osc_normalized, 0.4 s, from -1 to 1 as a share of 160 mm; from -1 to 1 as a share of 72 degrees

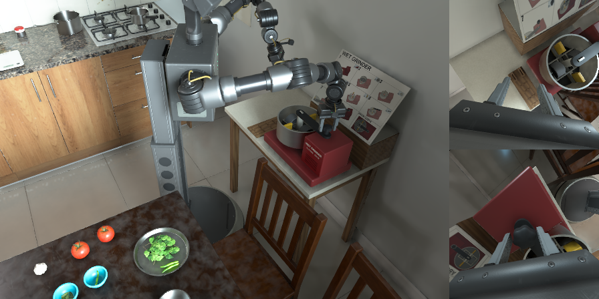R 633 -61 255, 0 0 -100, -99 -14 0, 51. L 457 306 324, 41 -10 -91, -23 -97 0, 56. Base. Camera 239 -1383 1314, -4 74 -67, 100 5 -1

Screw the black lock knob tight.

[0.004, 0.002, 0.000, 0.000, 0.002, 0.662, 0.07, 0.000, 0.000, 0.000, 0.000, 0.000, 0.000, -0.03, 0.000, 0.000, 0.000]
